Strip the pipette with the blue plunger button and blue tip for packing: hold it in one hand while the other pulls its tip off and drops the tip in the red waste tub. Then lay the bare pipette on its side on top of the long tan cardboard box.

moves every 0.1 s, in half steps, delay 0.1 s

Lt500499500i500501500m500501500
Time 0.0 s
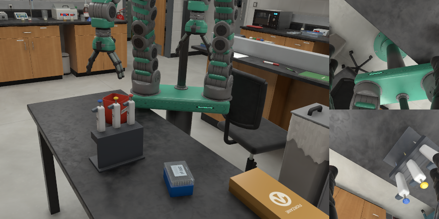C524 R443585528500600500595500470126t500425646i512574647m488574647e466499584 L535566548500600500405500530126t500575645i512426647m488426647e564488603

R500500496500512500500t500506500i500494500m500494500 Lt500497501i500502501m500502501
R500502490500528500500t500512500i500489500m500489500 Lt500490504i500508503m500508503
R503504486500548500500t500511500i500489500m500489500 Lt500496500i500505500m500505500
R503506480498568500500t500509499i500490499m500490499 Lt500494502i500505502m500505502
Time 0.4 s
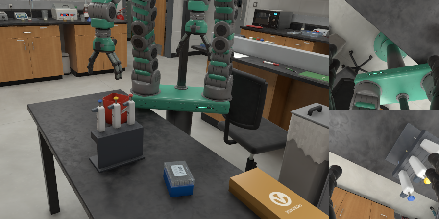C524 R443585526500600500590500456114t500434646i512565647m488565647e466499583 L535566548500600500405500530122t500570648i512430648m488430648e564488603

R503506476498580500500t500507500i500489500m500489500 Lt500487502i500510502m500510502
R503506474498584500500t500506500i500489500m500489500 Lt500500498i500501498m500501498
R503506474498584500500t500506500i500488500m500488500 Lt500503497i500498498m500498498
R503506474498584498500t500506500i500489500m500489500 Lt500504497i500497497m500497497
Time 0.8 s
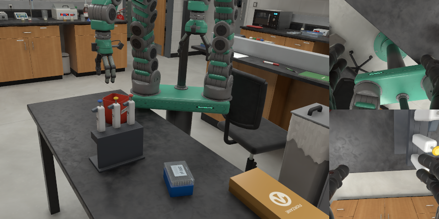C524 R444586522500600499556499417095t500442646i512554647m488554647e468502579 L535566548500600500405500530106t500561649i512438649m488438649e564488603

R505508472498586498500t500507500i500489500m500489500 Lt500498499i500502499m500502499
R503508472498586498500t500508500i500488500m500488500 Lt500495499
R503508474498586498500t500509500i500489500m500489500 Lt500495500i500504500m500504500
R503506474496586500500t500509500i500495500m500495500 Li500504500m500504500
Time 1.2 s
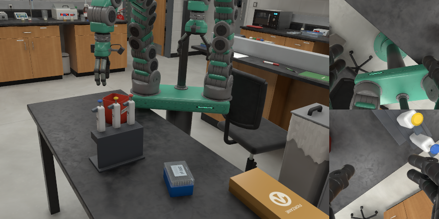C524 R444588515500600499486499401070t500451646i512538647m488538647e469505574 L535566548500600500405500530108t500562646i512437647m488437647e564488603

R503504474496584500500t500509500i500496500m500496500 Li500504500m500504500
R505506472496584498500t500509500 Lt500498500i500504500m500504500
R503506472498586498500t500503499i500496499m500496499 Lt500493500i500504500m500504500
R503506474498586498500t500513498i500488498m500488498 Lt500497500i500505500m500505500
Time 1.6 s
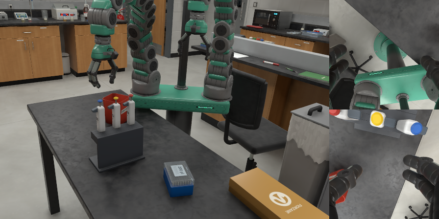C524 R445589509499600497429497429055t500462646i512534647m488534647e469508569 L535566548500600500405500530100t500559646i512442647m488442647e564488603

R503508474496584498500t500501500i500499500m500499500 Lt500493500i500505500m500505500
R503508474496586496500t500510498i500495499m500495499 Lt500499500i500505500m500505500
R503506474496586496500t500498501i500506501m500506501 Lt500493500i500505500m500505500
R503508474498586496500 Lt500493500i500505500m500505500
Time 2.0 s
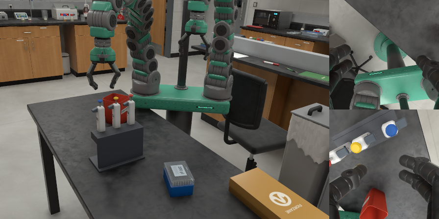C524 R446590504499600496402498479044t500468645i512528646m488528646e468511565 L535566548500600500405500530090t500554646i512447647m488447647e564488603

R503508474498586496500t500496501 Lt500492500i500505500m500505500
R503506474496584496500 Lt500494500i500505500m500505500
R505504474496582496500 Lt500494500i500505500m500505500
R505506476498578496500 Lt500501500i500505500m500505500
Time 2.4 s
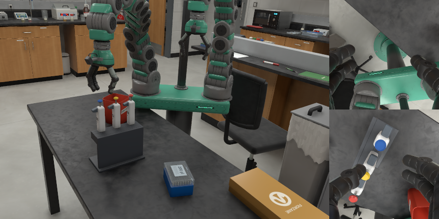C524 R447592497499600495413502549050t500466646i512533647m488533647e466514561 L535566548500600500405500530075t500545646i512453647m488453647e564488603

R503506482498564498500 Lt500496500i500505500m500505500
R501504488498544498500 Lt500500499i500505500m500505500
R502502492498524498500 Lt500497500i500505500m500505500
R500500496498510500500 Lt500497500i500503500m500503500
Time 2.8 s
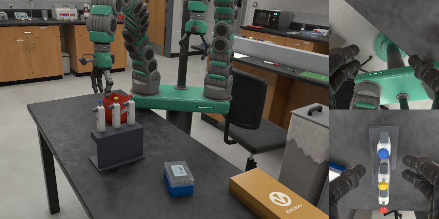C524 R447593494499600495441504580050t500466646i512533647m488533647e464516558 L535566548500600500405500530067t500543645i512459647m488459647e564488603

Lt500486498i500510499m500510499
Lt500497500i500502500m500502500
Rt500501500i500499500m500499500 Lt500501500i500499500m500499500
R494506496
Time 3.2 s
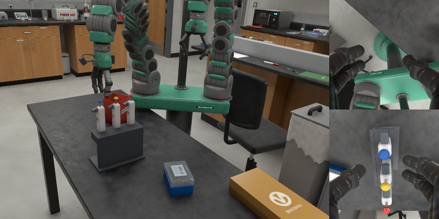C524 R447593494499600494442504582050t500466646i512533647m488533647e464516558 L535566548500600500405500530052t500534645i512466646m488466646e564489603

R487516487502502500500
R485532485504502498500t500501500e477532479
R492550492504502498500t500508499i500494499m500494499e487534481
R498560500504500498500t500503500i500497500m500497500
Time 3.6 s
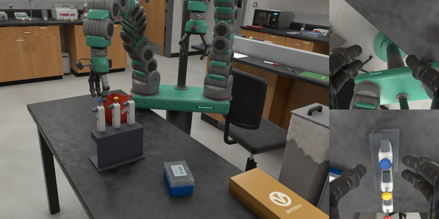C524 R445598491499600496443503582048t500467646i512532647m488532647e461520555 L535566548500600500405500530060t500539645i512462646m488462646e564488603

R500556502504500498500t500507499i500494499m500494499
R500548500t500499500i500500501m500500501
R500542498502500500500i500501500m500501500
R500532498
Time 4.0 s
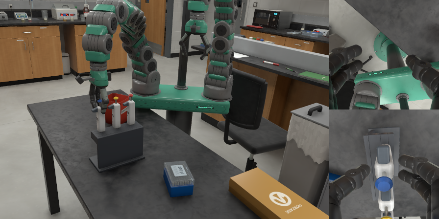C524 R445609491500600498443501582039t500472645i512528647m488528647e461526552 L535566548500600500405500530060t500539645i512462646m488462646e564488603

R502522500502500500500
R502512502
R500506502
hold
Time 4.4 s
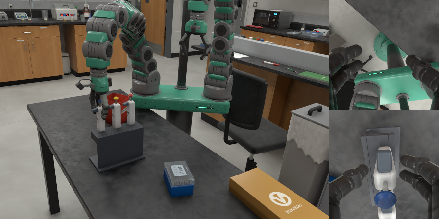C524 R445614491500600500443500582042t500470645i512529646m488529646e461528550 L535566548500600500405500530060t500539645i512462646m488462646e564488603

hold
Rt500504500i500495500m500495500
hold
Rt500504500
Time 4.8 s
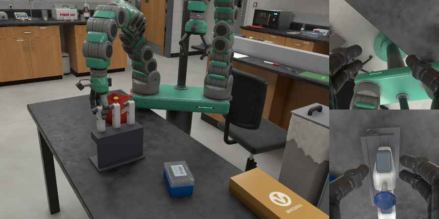C524 R445614491500600500443500582040t500471645i512528646m488528646e461528551 L535566548500600500405500530060t500539645i512462646m488462646e564488603

Rt500504500i500496500m500496500
Rt500504500i500496500m500496500
Rt500504500i500496500m500496500
Rt500504500i500496500m500496500
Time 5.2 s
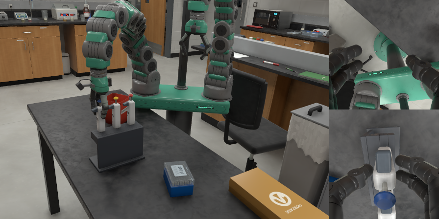C524 R445614491500600500443500582028t500477645i512522646m488522646e461528551 L535566548500600500405500530060t500539645i512462646m488462646e564488603

Rt500504500i500496500m500496500
Rt500504500i500496500m500496500
Rt500506498i500495499m500495499
Rt500518493i500486495m500486495
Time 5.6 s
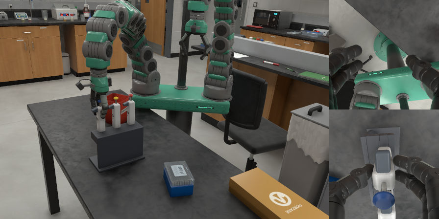C524 R445614491500600500443500582023t500480646i512520647m488520647e461528551 L535566548500600500405500530060t500539645i512462646m488462646e564488603

Rt500528485i500478490m500478490
Rt500530484i500476489m500476489
Rt500530484i500475489m500475489
hold
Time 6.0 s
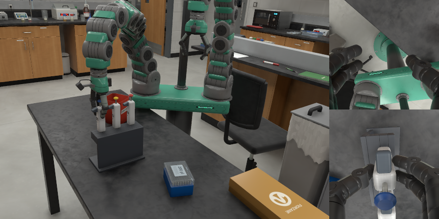C524 R445614491500600500443500582020t500482644i512519646m488519646e461528551 L535566548500600500405500530060t500539645i512462646m488462646e564488603

hold
R500480500 L484510507502512506500t500497500i500503500m500503500
R500460502 L465518516505522512500t500491500i500509500m500509500
R498448504498500500500 L457522522505528514500t500488500i500512500m500512500
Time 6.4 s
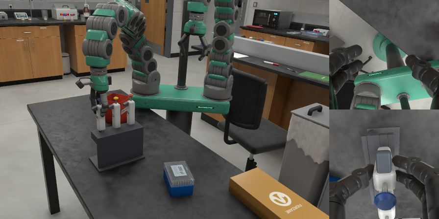C524 R445611492500600500443500582020t500482644i512519646m488519646e461528551 L533568549497600501407497535057t500538645i512463646m488463646e565489603

R498440504496500500500 L455524522505530516500t500488500i500512500m500512500
R500430506494500498500 L455524522505532518500t500496499i500503499m500503499
R498422510494500498500 L453526522503532518500t500486496i500511497m500511497
R497414516494500498500 L455526524503530520500t500499500i500501500m500501500
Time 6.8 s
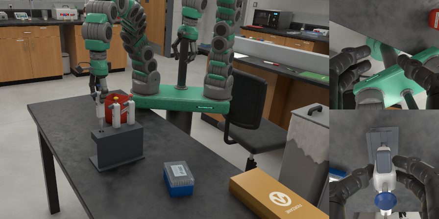C524 R445597493501600496444504582020t500482644i512519646m488519646e461521555 L522573554486599507418484556035t500526645i512474646m488474646e567491600

R493408522492498498500 L455526524501530520500t500490498i500508499m500508499
R478416537490494494500 L453524522499530520500t500504502i500498502m500498502
R465436558491488488500 L455526522501530520500i500499501m500499501
R458464578491484486500 L455526522499530522500
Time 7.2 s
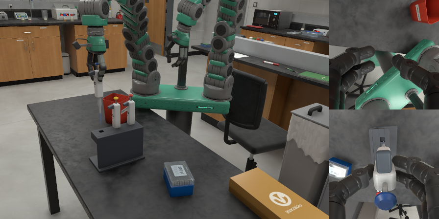C524 R442579500505599489441511580020t500482644i512519646m488519646e459509565 L512578559474596513436474572024t500520644i512479646m488479646e570494596

R460486590491482486500e482464577 L453526522497528522500
R467502597493484486500e488472574 L455524522497528522500
R473510603495486488500e486474575 L453524522497528522500
R477514601496486490500 L455526522495528522500
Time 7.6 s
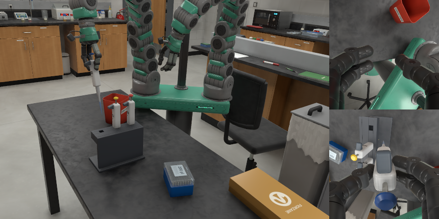C524 R434576519517597483434524571020t500482644i512519646m488519646e456500582 L501584564463591518459466585029t500524645i512478646m488478646e573499591

R477512601496486492500 L455528522493528524500
R477514601496486490500 L453526522493526524500
R475514603496486490500 L453524522493526524500e512542467
R475514603496488490500 L455524522491526524500
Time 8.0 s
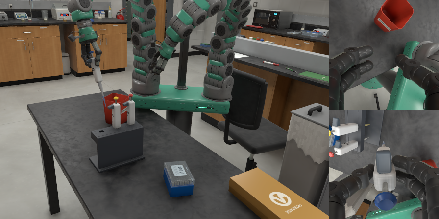C524 R430579542527594480429533562020t500482644i512519646m488519646e451496599 L490590569452585523483465592029t500524645i512478646m488478646e574506584

R475514603496488490500 L455526524491524526500
R475514605496486490500 L453528522491524526500
R475512603494486490500 L455526522489524525500
R475514603494488490500 L453524520489522525500
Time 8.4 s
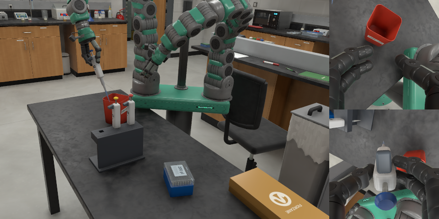C524 R425582561534591478427541555020t500482644i512519646m488519646e443495617 L481595574444578528505469595029t500524645i512478646m488478646e575516577

R475516603494488490500 L455524522489522525500
R475516603494488490500 L455526522487522527500
R475514601494488490500 L455526524487520527500
R475514597492488490500 L451528524485518525500
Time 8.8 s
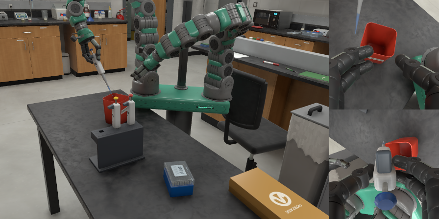C524 R421585583543587476426549545020t500482644i512519646m488519646e435497637 L471600579435569532527481594029t500524645i512478646m488477646e573528570

R476514591494490492500 L449532526485518525500e469546481
R483512571496492492500 L445536525489514522500e457538484
R490508550498494494500 L447538525491510514500e451534488
R493506526500496498500 L447538524496504508500e448530494
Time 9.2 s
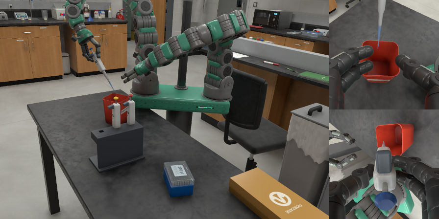C524 R417587602550582474426557537020t500482644i512519646m488519646e428501652 L459607584428559536541496591030t500524645i512477646m488477646e566538566

R496502508 L451540524498500504500e446522497
L459534520e450514502
L469524515
L484514509
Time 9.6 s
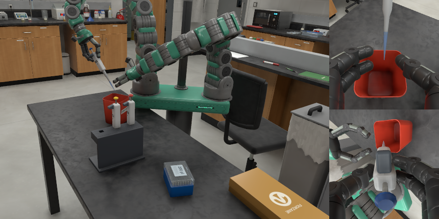C524 R416588605551582475426557536020t500482644i512519646m488519646e427502654 L447615590426557536544500590030t500524645i512477646m488477646e555544565

L496506504500500500500
hold
hold
L488508507500500498500t500497500i500502500m500502500
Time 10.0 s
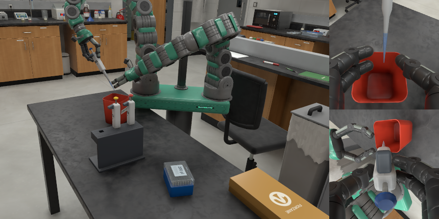C524 R416588605551582475426557536020t500482644i512519646m488519646e426502654 L446617590426557536544500590030t500524645i512477646m488477646e552545565

L475514515500498496500t500495500i500505500m500505500
L475516513
L480514509t500495500i500505500m500505500
L484512505t500498500i500501500m500501500
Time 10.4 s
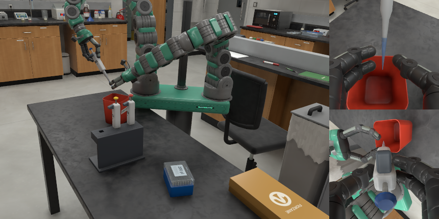C524 R416588605551582475426557536020t500482644i512519646m488519646e426502654 L442619593427559535543499590021t500519645i512482646m488482646e547545566

L486510505t500494498i500504499m500504499
Lt500499500i500501500m500501500
L498500502t500495499i500504499m500504499
Lt500500501i500501501m500501501
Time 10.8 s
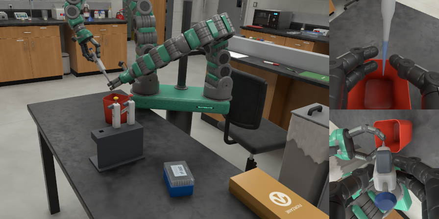C524 R416588605551582475426557536020t500482644i512519646m488519646e426502654 L440621594427559535543499590014t500516645i512484646m488484646e544547566

Lt500497501i500504501m500504501
Lt500497501
Lt500496500i500505500m500505500
Lt500495500i500506500m500506500
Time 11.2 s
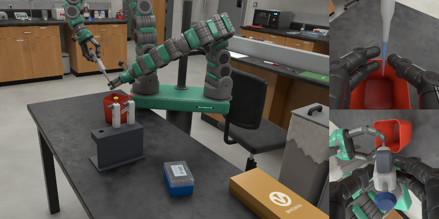C524 R416588605551582475426557536020t500482644i512519646m488519646e426502654 L440621594427558535543499590007t500512646i512488647m488488647e544547566

Lt500495500i500506500m500506500
Lt500501500i500506500m500503500
Lt500495498i500504498m500504498
Lt500490495i500507496m500507496
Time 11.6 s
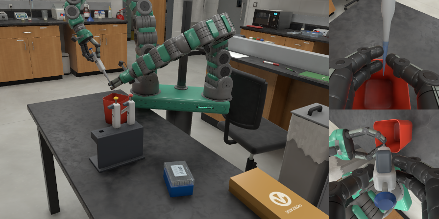C524 R416588605551582475426557536020t500482644i512519646m488519646e426502654 L440621594427558535543499590003t500511646i512491648m488491648e544547566

Lt500485493i500509495m500509495
hold
Lt500484492i500511495m500511495
L498496502t500483492i500513494m500513495
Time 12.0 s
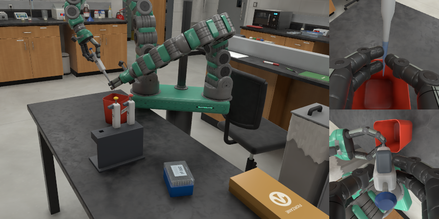C524 R416588605552582475426557536020t500482644i512519646m488519646e426502654 L440621594427558535543499590000t500509645i512492647m488492646e544547566

L494490502
L492490502496504502500
L494492502492506504500m500514494
Rt500528486 L494492500488510507500
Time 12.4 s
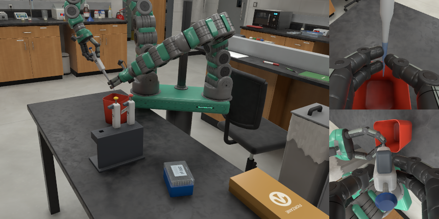C524 R415587605551582475426557536019t500482644i512519646m488519646e426501654 L439620594427559535545501590000t500509645i512492647m488492647e543546567

L494494498482516509500
L496498496479518511500
L498502496479516511500t500483491i500515493m500511494
L502508496
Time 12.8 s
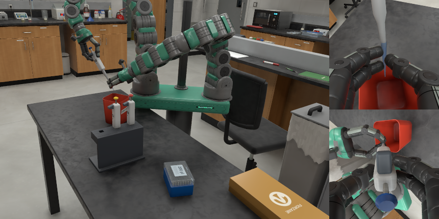C524 R415587605551582475426557536019t500482644i512519646m488519646e426501654 L438620593427559536553516583000t500509645i512491647m488493647e544547566

L508514494e502506494
L510518492e504506492
L513522489e506510490
L514524491e509512488
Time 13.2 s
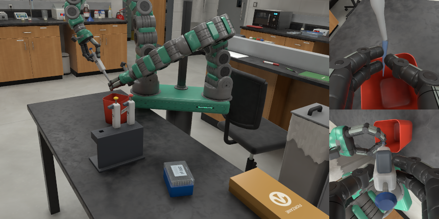C524 R416588605552582475426557536020t500482644i512519646m488519646e426502654 L440623592427559535555520581000t500508645i512492647m488492647e545549565

L518526493498502500500
L520522499
L518516505500500500500
L510510506
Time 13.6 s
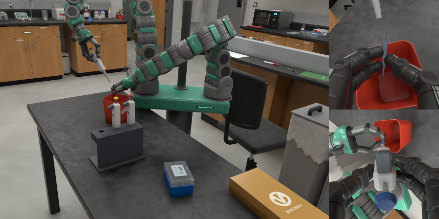C524 R416588605552582475426557536020t500482644i512519646m488519646e426502654 L443628591427559535555521581000t500508645i512492647m488492647e547552563

L504504504
hold
hold
Lt500488494i500511495m500510496
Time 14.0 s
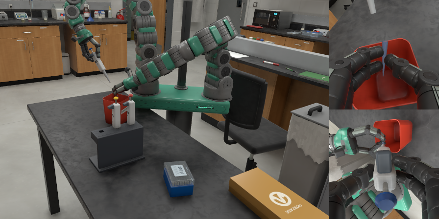C524 R416588605551582475426557536020t500482644i512519646m488519646e426502654 L445629591427558535555520581000t500508645i512492647m488492647e548553563

Lt500496499i500504499m500504499
Lt500501500i500499500m500499500
Lt500501500i500499500m500499500
Lt500501499i500498499m500498499
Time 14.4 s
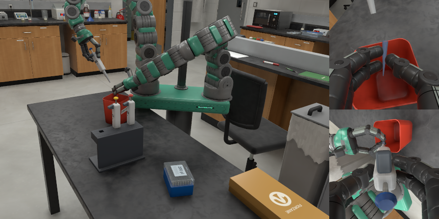C524 R416588605551582475426557536020t500482644i512519646m488519646e426502654 L445629591427558535555520581003t500510646i512491647m488490647e548553563

Lt500502499i500498499m500498499
Lt500506500i500494500m500494500
Lt500510500i500490500m500491500
Li500492500
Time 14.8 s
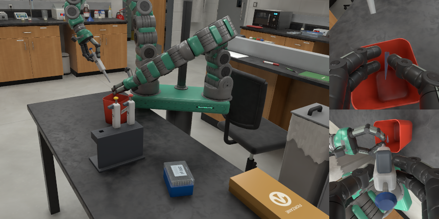C524 R416588605551582475426557536020t500482644i512519646m488519646e426502654 L445629591427558535555520581011t500514645i512487647m488487646e548553563

Lt500505500
hold
hold
hold
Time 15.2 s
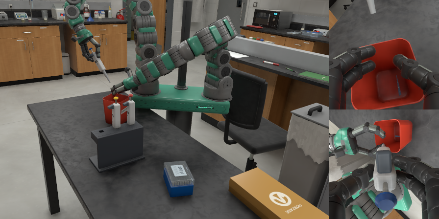C524 R416588605551582475426557536020t500482644i512519646m488519646e426502654 L445629591427558535555520581023t500521645i512480647m488481646e548553563

hold
L525482489t500506500i500494500m500494500
R504500496 L551462478t500508500i500492500m500492500
R523504481496498500500 L569452473
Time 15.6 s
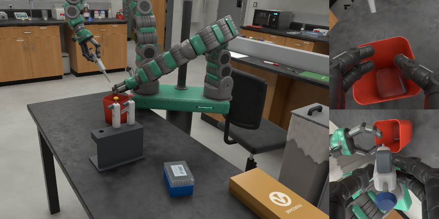C524 R416588605552582475426557536020t500482644i512519646m488519646e426502654 L447628591427558535555520581026t500522645i512479647m488479646e550552562

R546510462490494502500 L581452472
R565514443488492501500 L593462478m500498500
R577516434486492501500 L601470489
R583516430484494503500 L604474495
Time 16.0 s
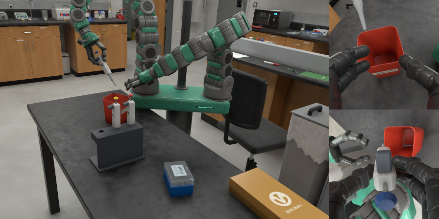C524 R425590597552581473425559530020t500482644i512519646m488519646e430503652 L464618586426558534554521581039t500529645i512473647m488473646e569544564

R585516430482494503500 L604478495
R585516430482492503500 L604480497
R584516428482492503500 L606480495
R584516428482492503500 L606480495
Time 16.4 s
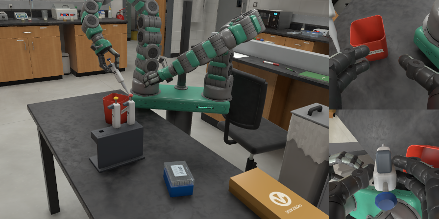C524 R445595579552578465421560516019t500482644i512519646m488519646e436505649 L490612585426558534554521581040t500529645i512472647m488472646e592540569

R586516428482494503500 L604480497
R585518430482494505500 L604480499
R585518430482494505500 L604480495
R584516428482494505500 L606480495e571478555
